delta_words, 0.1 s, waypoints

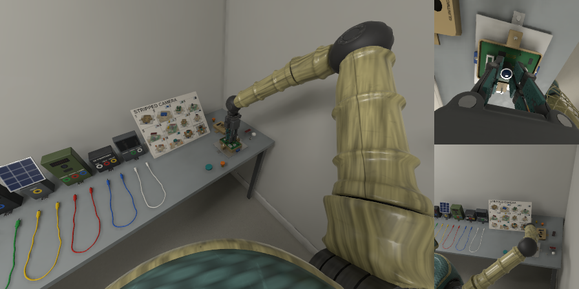R 87 583 714, -1 100 0, 55 1 -84, 23. Base. Head -14 42. Camera 652, 0 67 74, 100 0 0

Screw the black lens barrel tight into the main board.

R right 2 down 2 near 2 tipnear 1 cw 27 close 3 B500500500 E501500
